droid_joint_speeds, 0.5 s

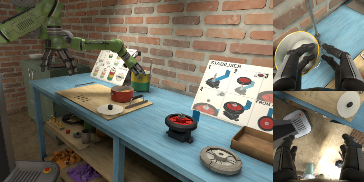R joints -13 -54 96 77 109 163 143, 368 -122 219, 2 4 -100, 93 -38 1, 126, tips 18 -74 147, 18 74 147, -18 74 147, -18 -74 147. L joints 4 14 48 30 6 -57 106, 759 280 125, 66 17 -73, 9 -99 -15, 18, tips 18 17 146, 18 -17 146, -18 -18 147, -18 17 146. Torso joints 743. Base. Camera 688 -965 396, 3 95 -29, 100 -2 4

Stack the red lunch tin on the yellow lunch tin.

[0.00, 0.00, 0.00, 0.00, 0.00, 0.00, 0.00, 0.00, 0.000, 0.000, 0.000, 0.000, 0.000, 0.000, 0.000, 0.000, 0.000, 0.000, 0.000, 0.000, -0.08, -0.44, 0.52, 0.28, 0.20, -0.42, 0.02, 0.86, 0.000, 0.000, 0.000, 0.000, 0.000, 0.000, 0.000, 0.000, 0.000, 0.000, 0.000, 0.000, 0.000, 0.000, 0.000, 0.000]
